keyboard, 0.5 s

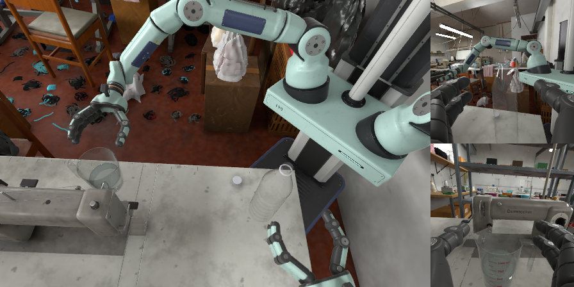R -329 656 449, -8 9 -99, -100 0 8, 118, tips 0 -71 177, 15 69 178, -15 69 178. L 241 583 171, -24 -5 97, 97 -1 24, 116, tips 0 70 177, 15 -68 178, -15 -68 178. Camera 850, 5 83 56, 100 -6 0

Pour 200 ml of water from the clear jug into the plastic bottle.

R> a1 f78 s13 k1
